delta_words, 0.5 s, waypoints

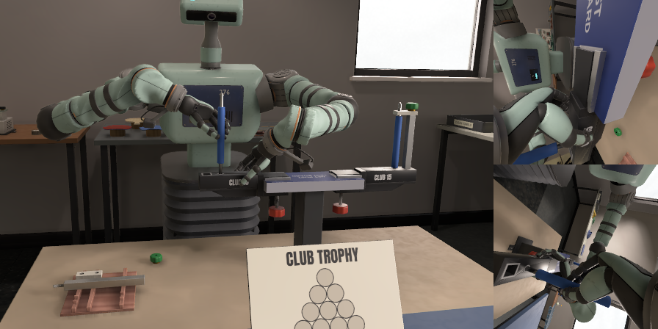R -58 171 1076, 62 59 -52, 66 -3 75, 11, tips 14 26 105, 18 49 106, 4 50 106. L -9 277 1085, -65 75 -12, 18 0 -98, 34, tips 13 -12 105, 18 -59 105, 4 -59 105. Base. Camera 498, 0 22 98, 100 -2 0

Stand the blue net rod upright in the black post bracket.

R down 8 tipaway 0 close 11t502514496i499490497m500498499 L right 2 up 1 tipaway 0 close 15t503465489i499521493m500512495 B500500500
